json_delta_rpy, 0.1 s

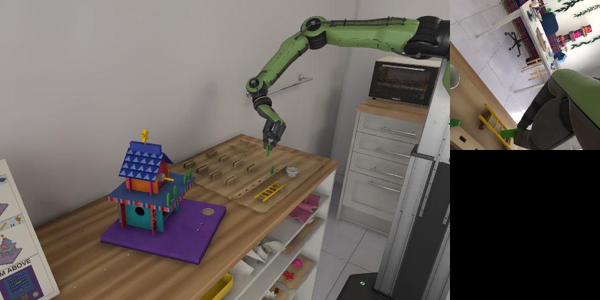R 375 -513 1019, 51 7 -86, 5 99 11, 0, tips 15 37 125, 16 53 126, 6 43 72, -10 40 65. Base. Camera 1298 -22 1439, -74 -54 -39, -60 80 3

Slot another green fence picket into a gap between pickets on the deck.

{"base": {"forward": 1.1, "left": 0.0, "turn_left": 0.0}}
